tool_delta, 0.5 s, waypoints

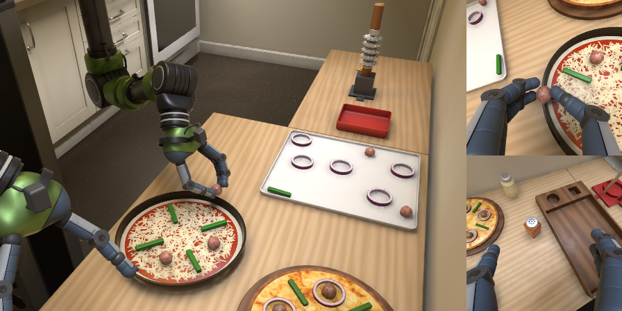R -181 412 308, 44 74 -51, -68 -10 -73, 126, tips 0 -75 146, 12 74 147, -12 74 147. L -35 572 710, 58 77 -27, -65 23 -73, 16, tips 0 17 145, 12 -15 146, -12 -17 147. Base. Camera 1439, 0 57 82, 100 0 0

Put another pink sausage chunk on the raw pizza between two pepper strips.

R500500500 L497554492499500500484t500497499i500501500m500504499 B500500500
